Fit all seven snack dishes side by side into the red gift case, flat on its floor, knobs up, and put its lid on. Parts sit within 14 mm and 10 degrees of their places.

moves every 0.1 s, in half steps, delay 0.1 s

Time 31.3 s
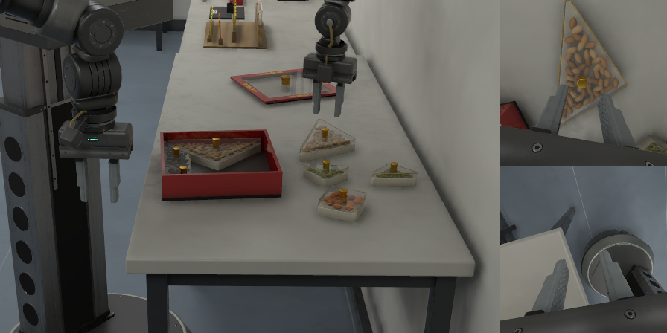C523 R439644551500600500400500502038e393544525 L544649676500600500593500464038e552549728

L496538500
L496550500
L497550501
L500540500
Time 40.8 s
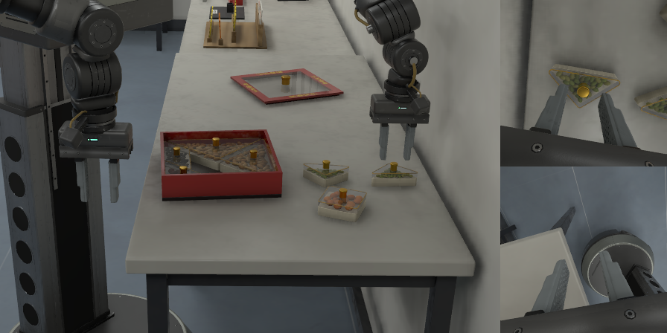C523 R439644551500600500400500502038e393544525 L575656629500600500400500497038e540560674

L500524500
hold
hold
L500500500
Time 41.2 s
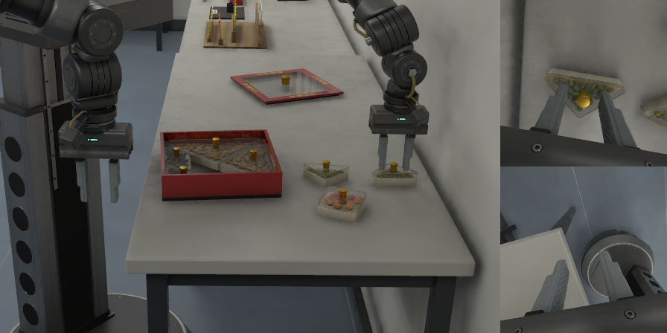C523 R439644551500600500400500502038e393544525 L575660629500600500400500497038e539564672

hold
hold
L500498500500500500471
hold
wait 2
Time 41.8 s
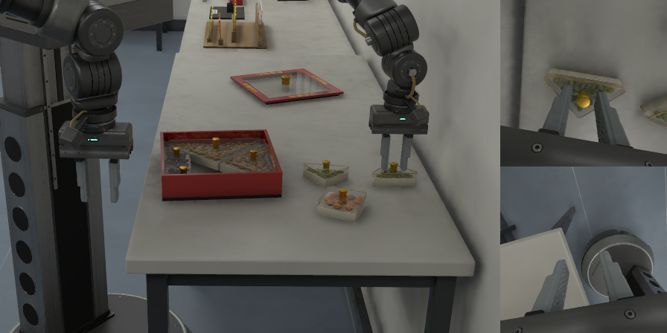C523 R439644551500600500400500502038e393544525 L575660629500600500400500497021e539564673

hold
hold
L500490500500500500494
L500472500500500500504
L500448500
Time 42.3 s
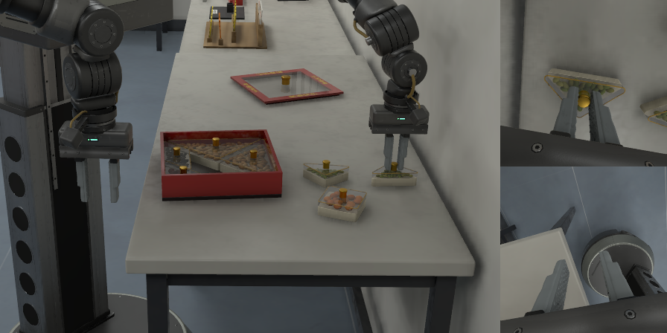C523 R439644551500600500400500502038e393544525 L575660629500600500400500497014e539564673

L497424501
L484418498
L459430494
L429454488501498503500
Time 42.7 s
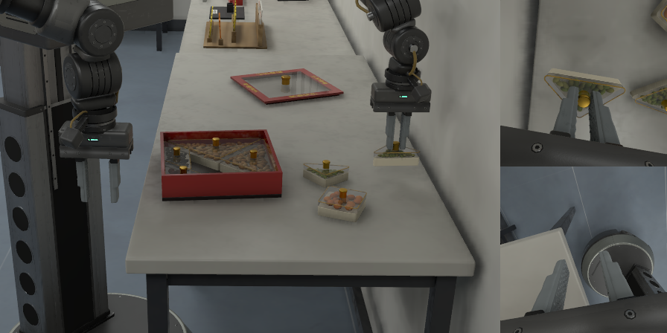C523 R439644551500600500400500502038e393544525 L574647628501600500400501497015e541554676

L400476480
L378494475
L368500473500498500500
L364500474
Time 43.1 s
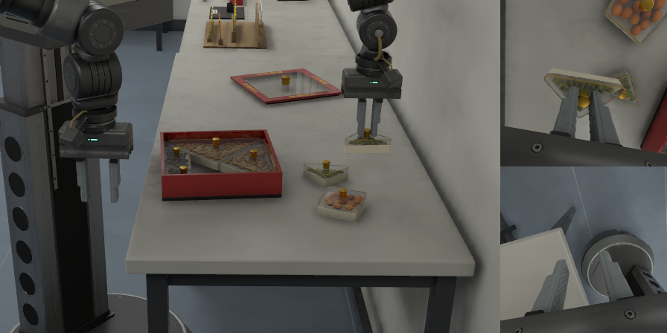C523 R439644551500600500400500502038e393544525 L556641625500600500400500496015e542548679

L364498474
L364500474
L364502472499498502500e467492445
L368508473e459488437
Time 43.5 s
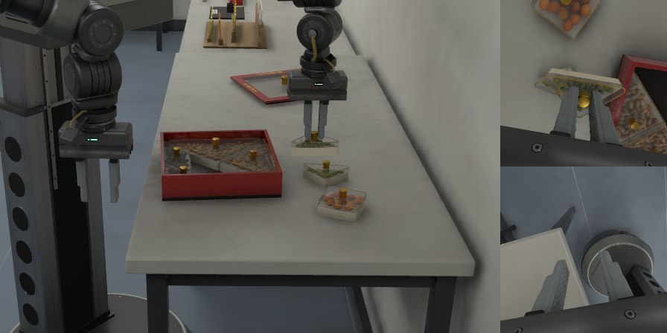C523 R439644551500600500400500502038e393544525 L529641619500600500400500496015e540548674

L376512476500498500500
L397518481
L430516486
L462512493
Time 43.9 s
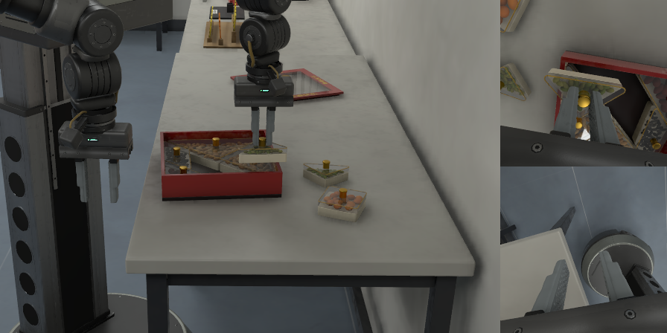C523 R438644551500600500400500502038e393544525 L505643614501600500400501494015e532548662

L486504498
hold
hold
hold
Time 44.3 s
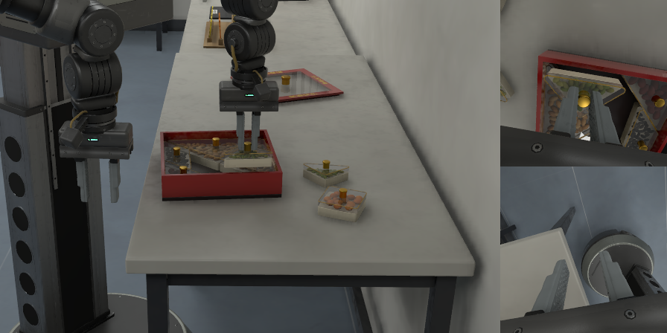C523 R439644551500600500400500502038e393544525 L499645613500600500400500494015e530550659

L502504501
L502510501
L502520501
L500528500
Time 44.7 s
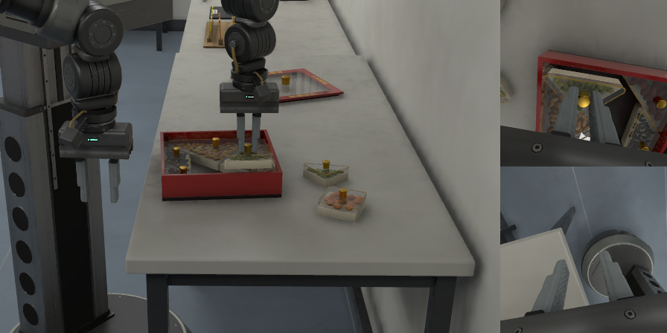C523 R439644551500600500400500502038e393544525 L500646613500600500400500494015e530550659

L500534500
L500534500
L504534500
L506532500
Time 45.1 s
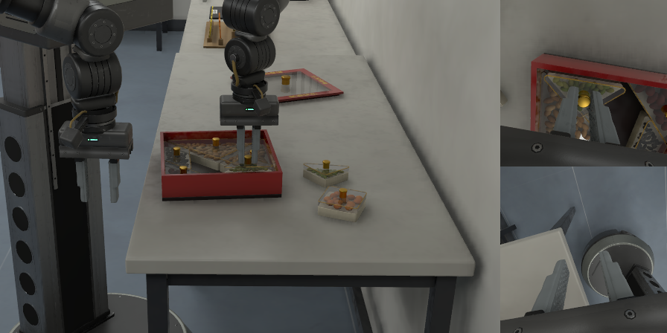C523 R439644551500600500400500502038e393544525 L500653613500600500400500494015e529555659

L509526499
L507520499
L505512498
L503508499
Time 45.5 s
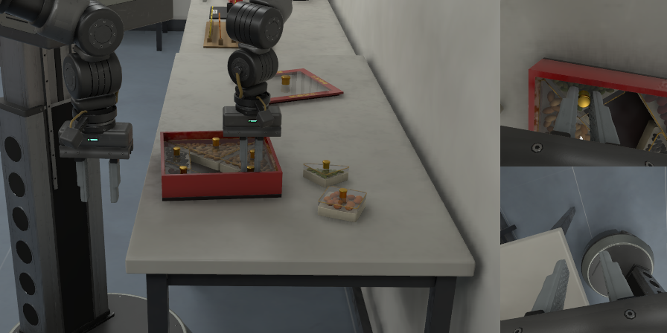C523 R439644551500600500400500502038e393544525 L501658613500600500400500494015e529559659

hold
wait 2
L500500500500498500524
hold
L499500502500500500500
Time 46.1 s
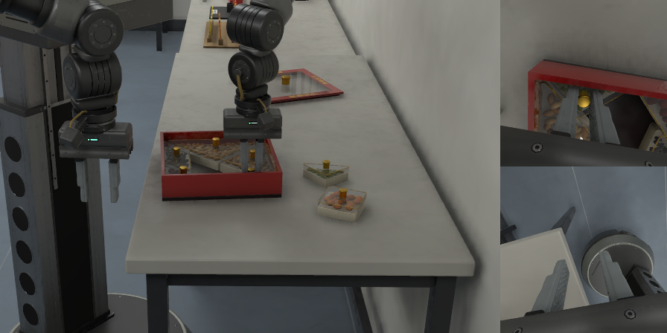C523 R439644551500600500400500502038e393544525 L501659613500600500400500494015e529560659

hold
hold
hold
L500490500
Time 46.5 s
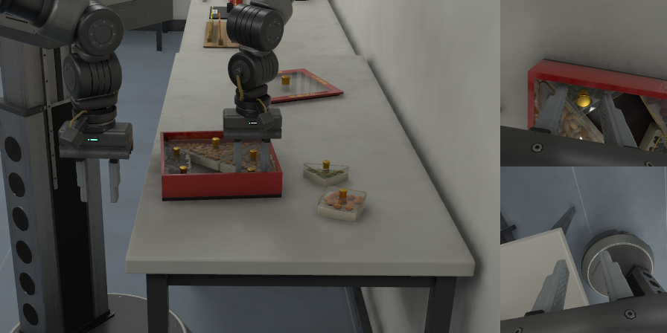C523 R439644551500600500400500502038e393544525 L501659613500600500400500494039e529560659

L500472500
L506454496
L516444494
L537452485
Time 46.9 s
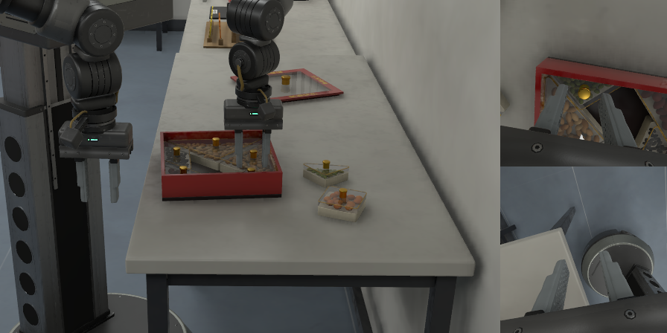C523 R439644551500600500400500502038e393544525 L502652613500600500400500494039e530556659

L560472475
L584492465
L596500462500502500500
L601500460500502500500
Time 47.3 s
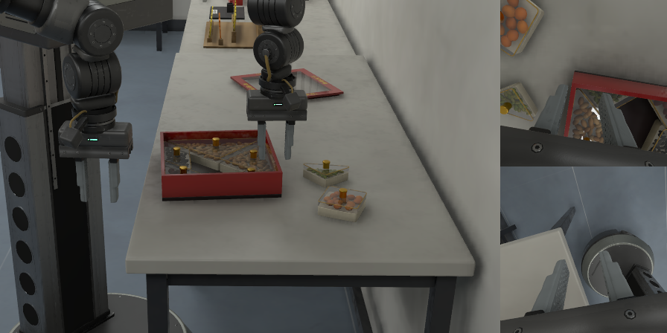C523 R439644551500600500400500502038e393544525 L515647607500600500400500494039e530552660

L602500458500502500500
L597502460
L592506462
L578506468
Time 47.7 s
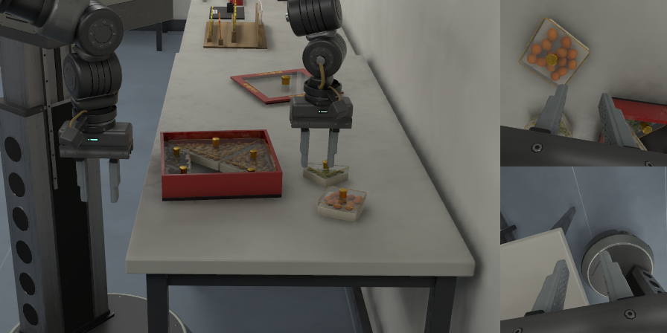C523 R439644551500600500400500502038e393544525 L535648599499600500400499495039e527553656

L553506477
L529504488
L510502496
hold
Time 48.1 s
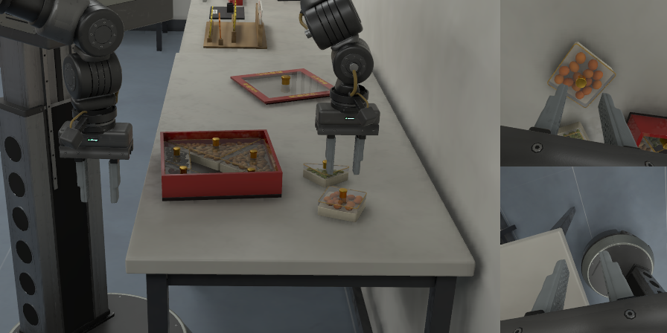C523 R439644551500600500400500502038e393544525 L545649595499600500400500495039e519558649

hold
hold
L502520501
L503538499
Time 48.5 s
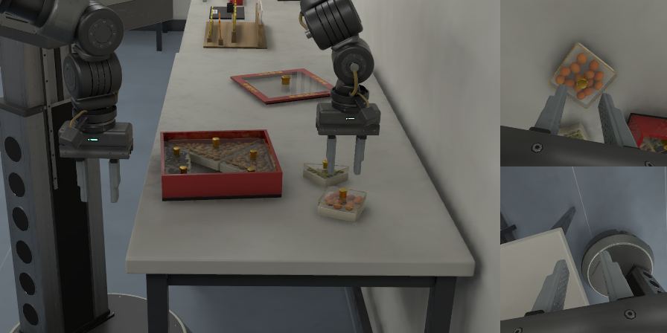C523 R439644551500600500400500502038e393544525 L545649595500600500400500495039e519558648

L502552501
L503548499
L502538501
L500524500
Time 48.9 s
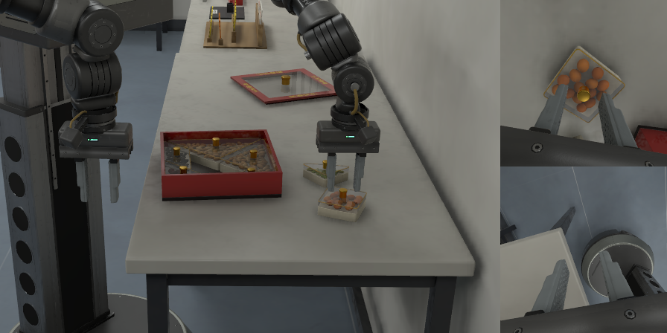C523 R439644551500600500400500502038e393544525 L546658595500600500400500495039e516566647

L500512500
hold
hold
hold
L499500502500502500471
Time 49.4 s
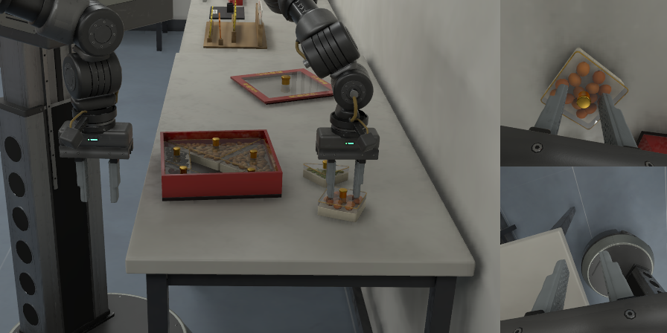C523 R439644551500600500400500502038e393544525 L546661595500600500400500495039e514569646

hold
L500498500500500500500
hold
hold
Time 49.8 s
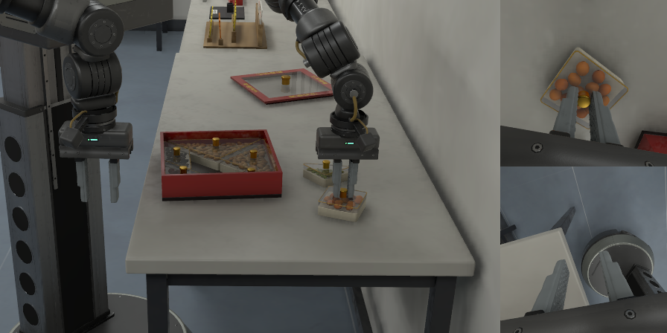C523 R439644551500600500400500502038e393544525 L546661595500600500400500496015e514569646

hold
L499490502500500500494
L499472502
L500446500
L498422499
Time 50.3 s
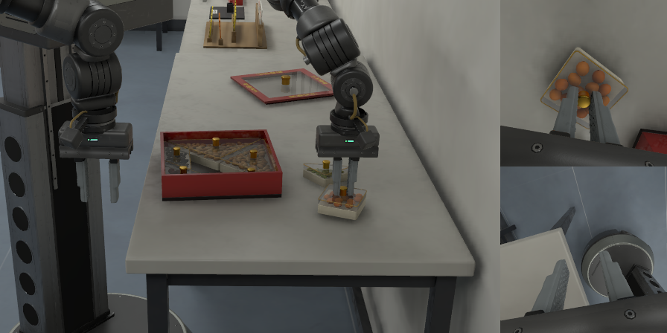C523 R439644551500600500400500502038e393544525 L545659595500600500400500496015e516567647

L486418507500502500500
L470428516500504500500
L444452524500508500500
L421474534500512500500
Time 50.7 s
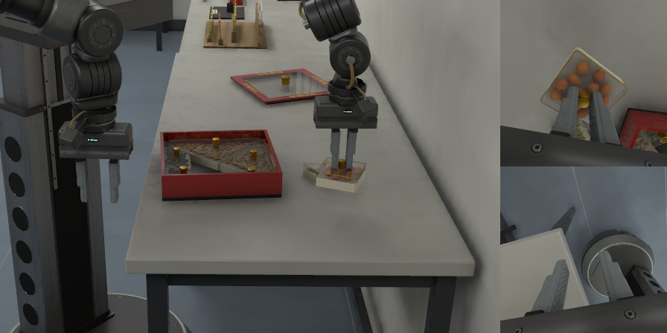C523 R439644551500600500400500502038e393544525 L543644596500600500400500497015e522553651

L404492543501514503500e535472541
L394498547501514503500e526476532
L391500548501514503500e517484522
L392500546500514500500e510494513
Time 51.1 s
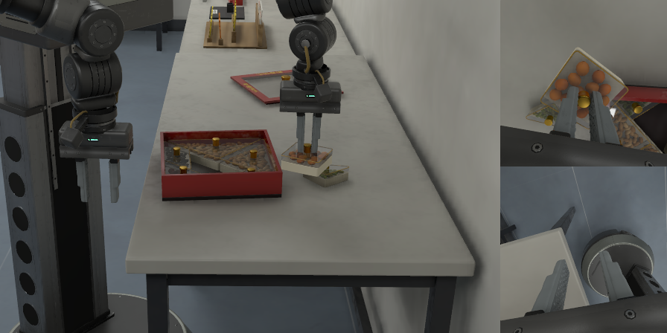C523 R439644551500600500400500502038e393544525 L525641604500600500400500506015e530546660

L389502547502516501500
L392502546502516501500
L395508545501514503500
L400516543501514503500
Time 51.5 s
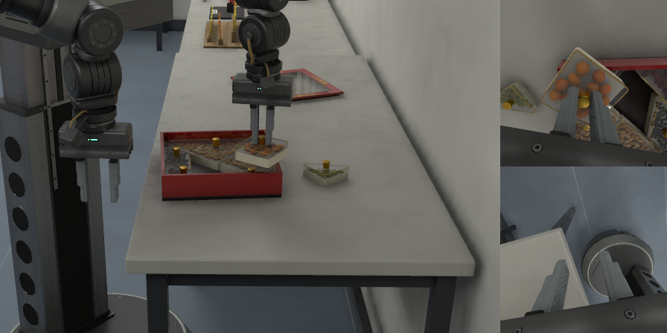C523 R439644551500600500400500502038e393544525 L504641613501600500401501516015e530546661

L418518535502512501500
L444516524500508500500
L470510514
L487506505
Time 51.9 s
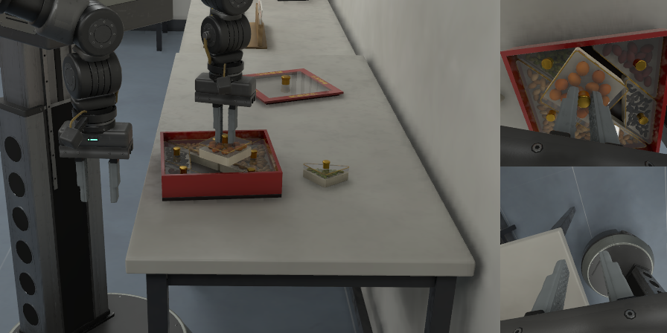C523 R439644551500600500400500502038e393544525 L487644620500600500403500524015e527549657

hold
hold
hold
L501504503500502500500
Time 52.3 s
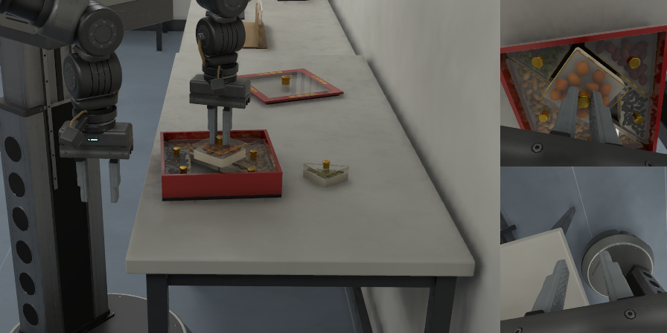C523 R439644551500600500400500502038e393544525 L486645620500600500403500524015e527550656

L501510503
L501518503
L500526500
L500532500
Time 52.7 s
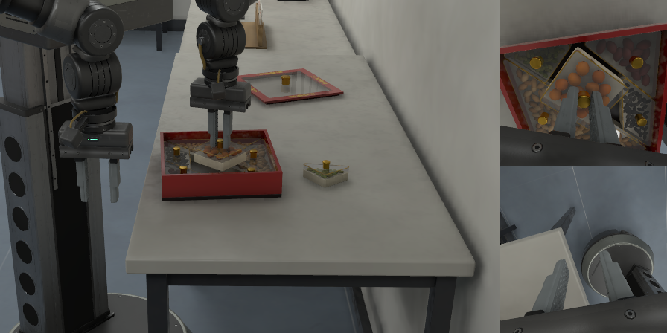C523 R439644551500600500400500502038e393544525 L486648621500600500403500525015e527551656

L500536500
L503534499
L503532499
L503524497
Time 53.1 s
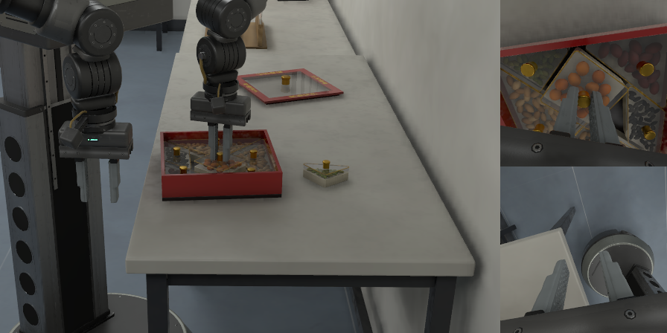C523 R439644551500600500400500502038e393544525 L486655620500600500403500525015e527557656

L503520499
L503512499
L501508498
hold
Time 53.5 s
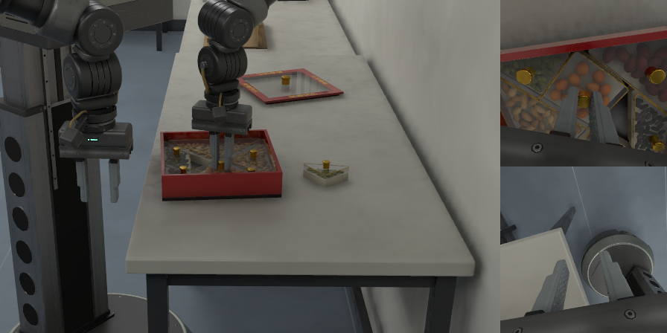C523 R439644551500600500400500502038e393544525 L487658620500600500403500525015e526560656

hold
hold
L499500502500500500523
hold
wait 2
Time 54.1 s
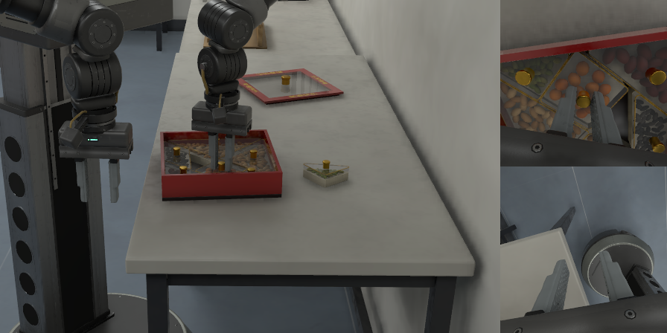C523 R439644551500600500400500502038e393544525 L487659620500600500403500525026e526561656

hold
hold
L500490500
L500472500e500470496
L508452501e507454505
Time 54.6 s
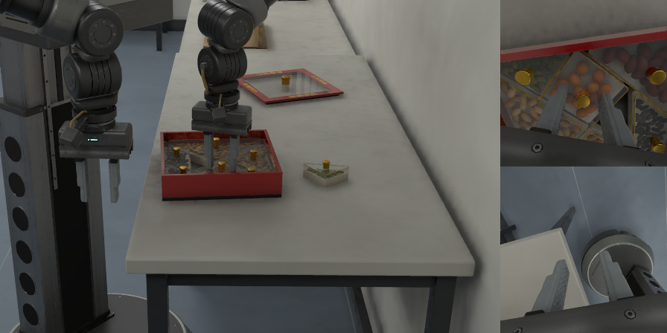C523 R439644551500600500400500502038e393544525 L487658620500600500403500525038e526560656

L520442504
L544450508
L576474514
L603492517
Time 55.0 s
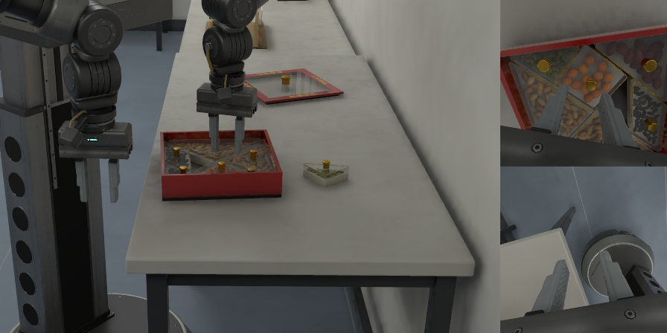C523 R438644551500600500400500502038e393544525 L490648621500600500403500525038e529551659

L619500521
L627500523
L625498522
L622500520
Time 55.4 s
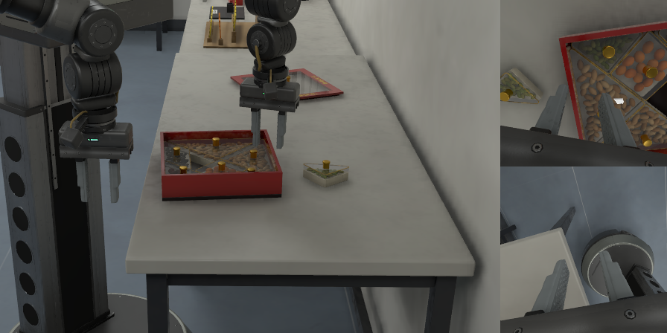C523 R439644551500600500400500502038e393544525 L513647625500600500403500525038e538549672

L615504520
L594506518
L566506512
L536504506
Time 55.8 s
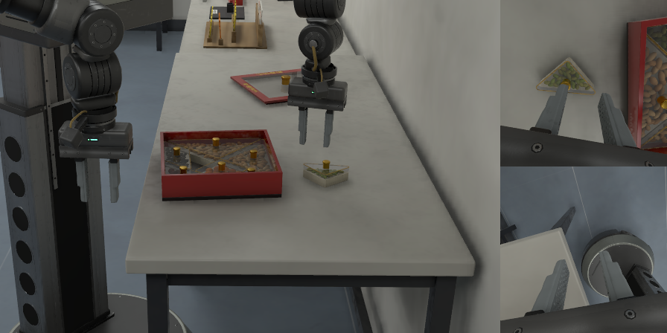C523 R439644551500600500400500502038e393544525 L535648629500600500403500525038e544549681

hold
L502500501
hold
hold
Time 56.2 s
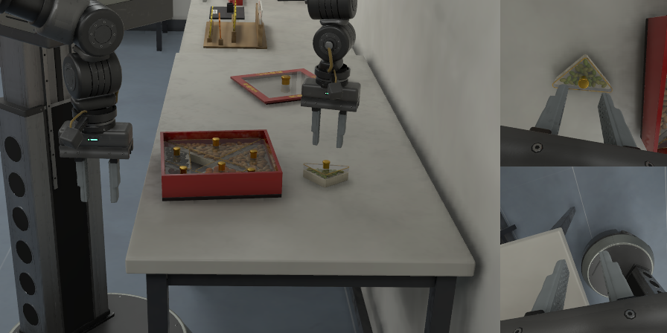C523 R439644551500600500400500502038e393544525 L540649629500600500403500525038e544549683

L500520500
L500540500
L500552500
L500548500
